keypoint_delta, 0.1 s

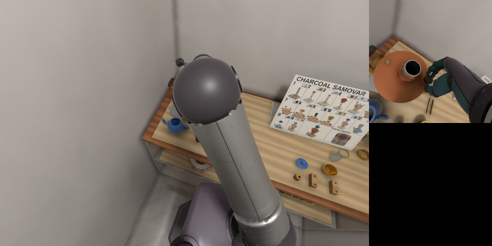R 96 602 565, 0 100 -2, 42 2 91, 27, tips 15 26 124, 25 68 125, 6 67 125, -10 43 56, -22 41 51. Base. Camera 858, 0 86 51, 100 0 0

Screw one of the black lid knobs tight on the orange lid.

R499498499519501495480499512t500499500i500500500m500500500r500499503l500500502 B500500500
